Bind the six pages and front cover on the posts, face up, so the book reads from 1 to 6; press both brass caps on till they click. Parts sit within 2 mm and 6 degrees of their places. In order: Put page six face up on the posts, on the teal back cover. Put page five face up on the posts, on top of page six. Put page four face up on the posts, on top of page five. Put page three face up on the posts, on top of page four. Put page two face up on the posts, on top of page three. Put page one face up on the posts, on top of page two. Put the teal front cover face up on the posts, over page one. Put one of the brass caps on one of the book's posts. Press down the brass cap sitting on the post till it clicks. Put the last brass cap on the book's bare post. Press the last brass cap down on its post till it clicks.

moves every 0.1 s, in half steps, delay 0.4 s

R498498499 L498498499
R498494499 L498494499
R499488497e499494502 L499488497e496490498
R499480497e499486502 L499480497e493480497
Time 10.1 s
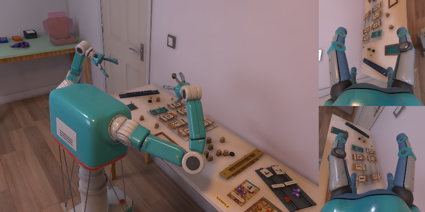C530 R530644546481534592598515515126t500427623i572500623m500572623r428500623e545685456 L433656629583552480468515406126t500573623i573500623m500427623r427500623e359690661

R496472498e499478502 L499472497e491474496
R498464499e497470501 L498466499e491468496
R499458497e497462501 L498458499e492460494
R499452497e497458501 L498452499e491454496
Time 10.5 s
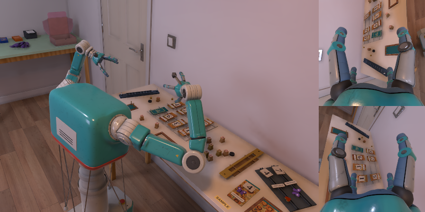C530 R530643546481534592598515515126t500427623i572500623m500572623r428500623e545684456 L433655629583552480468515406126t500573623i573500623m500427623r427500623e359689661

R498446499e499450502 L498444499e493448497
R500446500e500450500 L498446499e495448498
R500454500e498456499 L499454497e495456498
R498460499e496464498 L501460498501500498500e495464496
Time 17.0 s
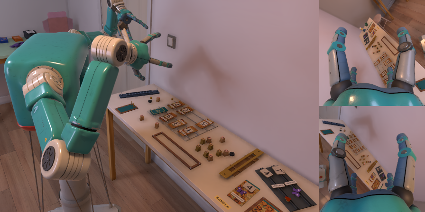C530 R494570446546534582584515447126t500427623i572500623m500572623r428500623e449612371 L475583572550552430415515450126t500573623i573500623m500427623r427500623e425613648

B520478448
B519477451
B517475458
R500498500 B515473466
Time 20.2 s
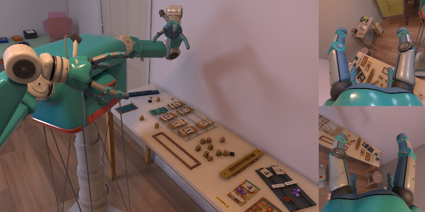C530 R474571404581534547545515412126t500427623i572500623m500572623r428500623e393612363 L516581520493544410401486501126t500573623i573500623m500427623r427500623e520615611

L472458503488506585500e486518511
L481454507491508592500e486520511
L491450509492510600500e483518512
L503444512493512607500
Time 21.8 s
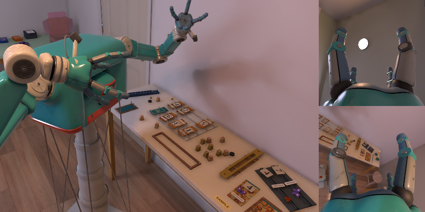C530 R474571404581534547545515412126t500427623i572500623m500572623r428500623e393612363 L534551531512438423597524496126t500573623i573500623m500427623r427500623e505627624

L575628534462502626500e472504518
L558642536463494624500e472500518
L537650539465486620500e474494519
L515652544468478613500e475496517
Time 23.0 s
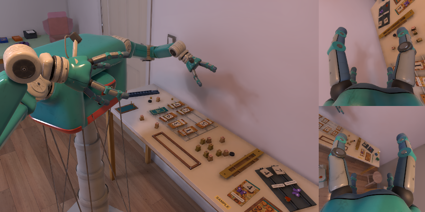C530 R474571404581534547545515412126t500427623i572500623m500572623r428500623e393612363 L565636558571557458442512419126t500573623i573500623m500427623r427500623e487629635

L427550548507460552500
L430538543510462546500
L437528537510468540500
L444522531511474534500
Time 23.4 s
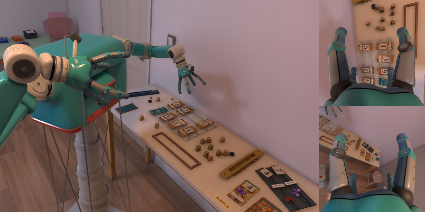C530 R474571404581534547545515412126t500427623i572500623m500572623r428500623e393612363 L549657571543587477474487404126t500573623i573500623m500427623r427500623e482627637

L452514528512478527500
L461508524510482522500
L470506517508486517500
L481502513506490511500
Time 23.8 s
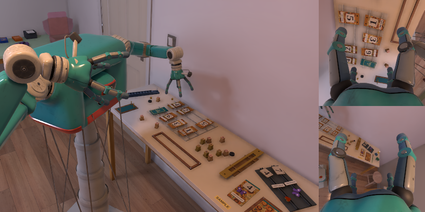C530 R474571404581534547545515412126t500427623i572500623m500572623r428500623e393612363 L535665579519598490502489401126t500573623i573500623m500427623r427500623e480626639

L490500507
hold
L497498501500500500500
hold
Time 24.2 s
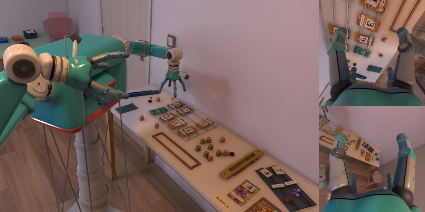C530 R474571404581534547545515412126t500427623i572500623m500572623r428500623e393612363 L526668584502600499518498402126t500573623i573500623m500427623r427500623e478624640

hold
hold
hold
L500496500
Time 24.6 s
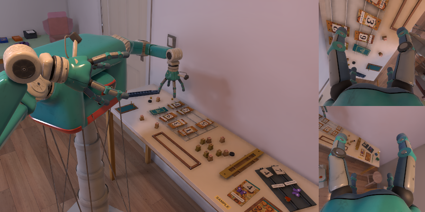C530 R474571404581534547545515412126t500427623i572500623m500572623r428500623e393612363 L524668586500600500520500402126t500573623i573500623m500427623r427500623e478624640

hold
L500496500
hold
hold
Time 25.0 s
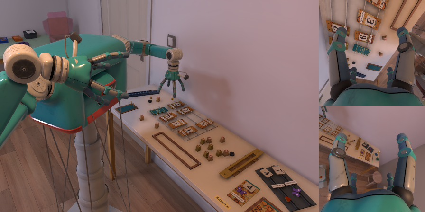C530 R474571404581534547545515412126t500427623i572500623m500572623r428500623e393612363 L524668586500600500520500402126t500573623i573500623m500427623r427500623e478624640

hold
Li502500499r498500499
Li508500496r492500496
Li514500492r486500492
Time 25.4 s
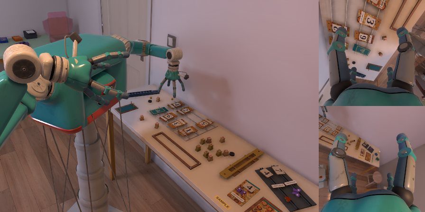C530 R474571404581534547545515412126t500427623i572500623m500572623r428500623e393612363 L524668585500600500520500402126t500573623i573500623m500427623r427500623e478623640

Li516500490r484500490
Li517500489r483500489
hold
Li508500494r492500494
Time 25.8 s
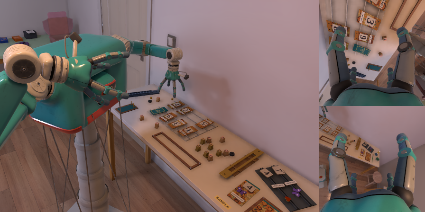C530 R474571404581534547545515412126t500427623i572500623m500572623r428500623e393612363 L524668585500600500520500402126t500573623i574500622m500427623r426500622e478623640

hold
Lt500499500m500501500
L498506504500496500500t500491500m500509500
L498522508500492500500t500488500m500512500
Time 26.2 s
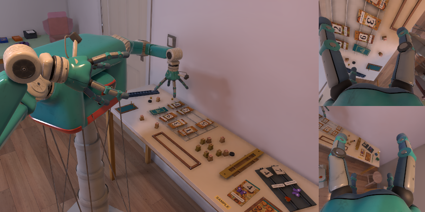C530 R474571404581534547545515412126t500427623i572500623m500572623r428500623e393612363 L524668585500600500520500402126t500573623i595500610m500427623r405500610e478623640

L498542514500486500500t500489500m500511500
L499562522500478500500t500491500m500511500
L499578526500472500500t500493500m500511500
L498586528500470500500m500511500
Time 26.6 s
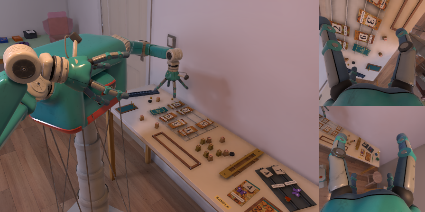C530 R474571404581534547545515412126t500427623i572500623m500572623r428500623e393612363 L524668586500600500521500402126t500571623i595500610m500429623r405500610e478624640

L499588530500470500500t500495500m500511500
L499586530501470498500t500494500m500511500
L497582530501470498500t500493500m500510500
L496576527500472500500t500492500m500505500e466556473
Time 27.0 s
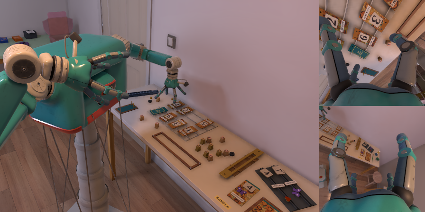C530 R474571404581534547545515412126t500427623i572500623m500572623r428500623e393612363 L524681590500600500536500407100t500557624i594500610m500444624r405500610e472630640

L499562522500478500500t500492500m500504500e466564464
L499540513500486500500t500492500e474552466
L499522506500492500500t500499499i501500499m500510498r499500499e484530477
Lt500487497i499500501m500524493r501500501e493514490
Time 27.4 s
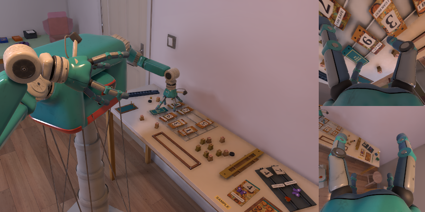C530 R474571404581534547545515412126t500427623i572500623m500572623r428500623e393612363 L524703597500600500558500419079t500549624i594500610m500457624r405500610e465639637

L499498502t500498500i503500498m500499500r498500498
hold
Li503500497
hold
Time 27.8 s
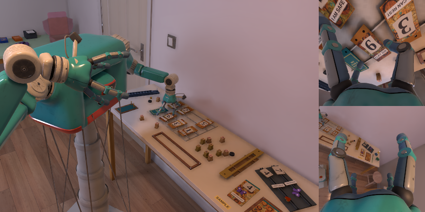C530 R474571404581534547545515412126t500427623i572500623m500572623r428500623e393612363 L524712599499600499566500425066t500542623i594500610m500463623r406500610e459650630

L500502500t500498500m500500501r497500497
L499512497t500498500m500502500
L500522496501502498500i503500497m500502500
L499526497
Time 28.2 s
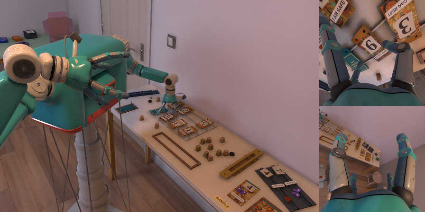C530 R474571404581534547545515412126t500427623i572500623m500572623r428500623e393612363 L524711599500600500566500425065t500539623i595500610m500461623r406500610e459650630

L498528499r498500498
L500526500
L500520500
hold
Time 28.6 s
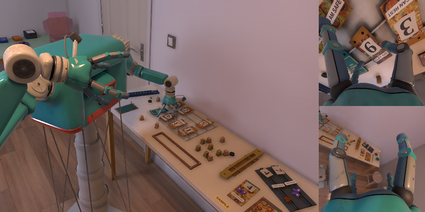C530 R474571404581534547545515412126t500427623i572500623m500572623r428500623e393612363 L524715599500600500565500424062t500538623i594500610m500462623r406500610e459651629

hold
hold
Lt500495500i502500498m500505500
hold
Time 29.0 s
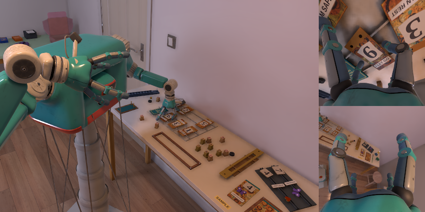C530 R474571404581534547545515412126t500427623i572500623m500572623r428500623e393612363 L524721599500600500565500424062t500538623i594500610m500462623r406500611e459653627

Lt500494500m500505500
Lt500498499m500503499r498500498
Lt500497499i501500499m500504499r499500499
Lm500505499
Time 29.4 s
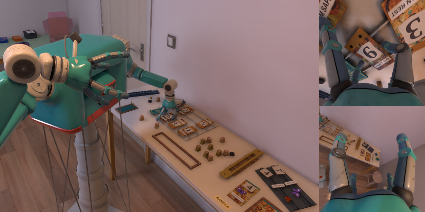C530 R474571404581534547545515412126t500427623i572500623m500572623r428500623e393612363 L524721599500600500565500424059t500536623i594500611m500464623r406500611e458654627

Lr500500499
Li501500499
Li501500499m500503500r499500499
hold
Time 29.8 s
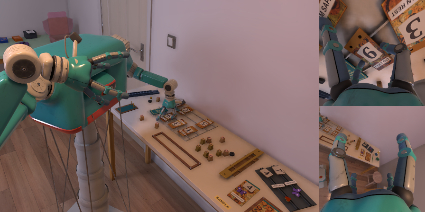C530 R474571404581534547545515412126t500427623i572500623m500572623r428500623e393612363 L524721599500600500565500424053t500533623i593500611m500467623r407500611e458654627

hold
L500480500
L497460501
L489450504
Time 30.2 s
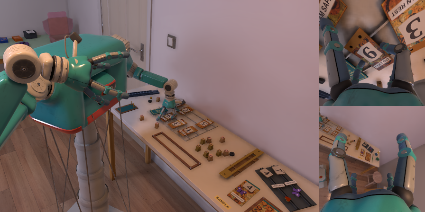C530 R474571404581534547545515412126t500427623i572500623m500572623r428500623e393612363 L524721599500600500565500424053t500533623i592500613m500467623r409500613e458654627

L474448508
L442458517499502502500
L413474526499504502500e411480512
R497496501 L400488531e393478504
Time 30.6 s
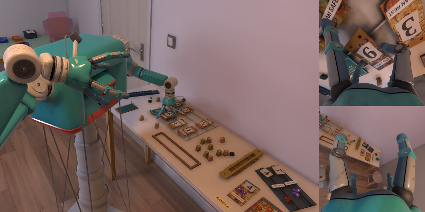C530 R474571404581534547545515412126t500427623i572500623m500572623r428500623e393612363 L523715599500600500565500424053t500533623i591500613m500467624r409500613e458652629

L396494534502502501500
L396498534502504501500e388466490
L397500532500504500500e377484461
L395500533e377480450
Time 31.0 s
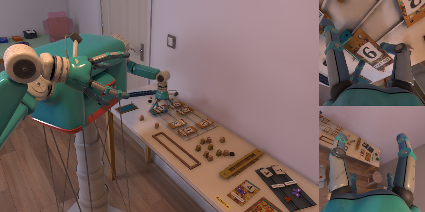C530 R474571404581534547545515412126t500427623i572500623m500572623r428500623e393612363 L509708603500600500564500423053t500533623i591500613m500467624r409500613e446647632

L396498534500504500500e387470448
L396500534e393474431
L397504532498502499500e399484412
L402510532498502499500e415492402
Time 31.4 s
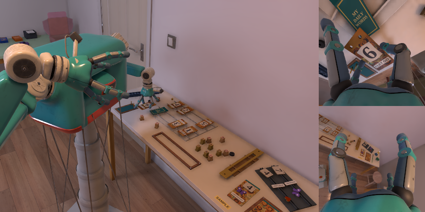C530 R474571404581534547545515412126t500427623i572500623m500572623r428500623e393612363 L486707611500600500563500422053t500533623i591500613m500467624r409500613e421641629

L410512529498504499500e438502401
L431512521e460510415
L454510514498502499500e480512443
L479506508e491506472
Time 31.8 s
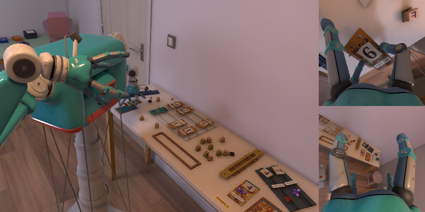C530 R474571404581534547545515412126t500427623i572500623m500572623r428500623e393612363 L466708617500600500561500421053t500533623i591500613m500467624r409500613e396636614

hold
L500498500
hold
L502498501
